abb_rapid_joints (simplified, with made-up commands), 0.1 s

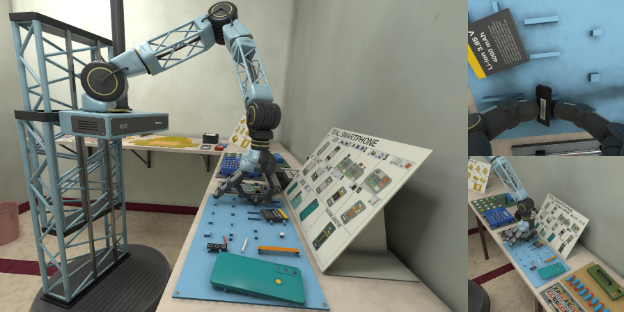R joints -35 55 -46 114 64 42 122, 644 -14 13, -1 0 -100, -100 -8 1, 18, tips 0 -21 157, 30 124 158, 0 20 160, -30 125 157. Torso joints 532. Camera 740 -684 314, -25 94 -22, 96 27 6
MoveAbsJ [-34.6,55.5,-46.1,114.5,64.0,41.6,122.1], v10, fine, tool0;
g_MoveTo 17.8;
Set_thumb [0.0,-21.3,157.3];
Set_index [30.3,123.7,158.0];
Set_middle [0.0,19.8,159.8];
Set_ring [-30.3,124.5,156.9];
Set_torso [531.7];

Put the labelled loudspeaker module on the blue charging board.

g_MoveTo 11.1;
Set_thumb [0.0,-16.3,157.3];
Set_index [30.3,125.2,157.2];
Set_middle [0.0,15.8,159.8];
Set_ring [-30.3,124.6,156.8];
